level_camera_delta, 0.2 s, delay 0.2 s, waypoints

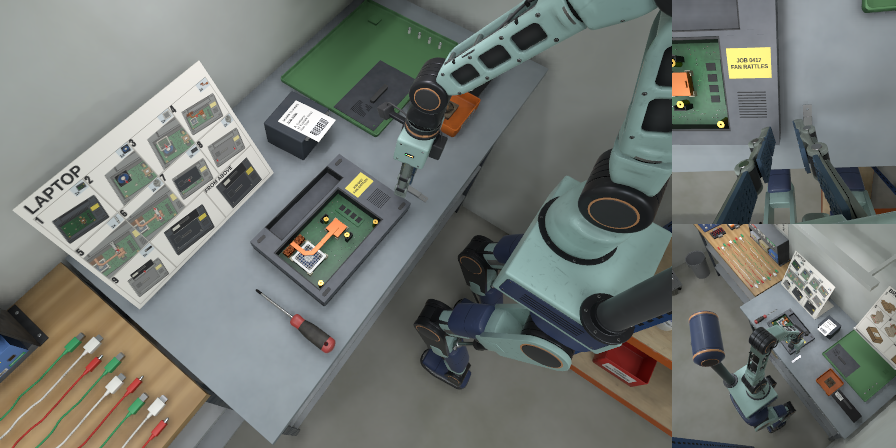R 153 809 506, -3 100 -3, 44 4 90, 29. Base. Camera 884, 0 89 45, 100 0 0

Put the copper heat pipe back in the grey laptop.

R526518515500522498500 B500500500
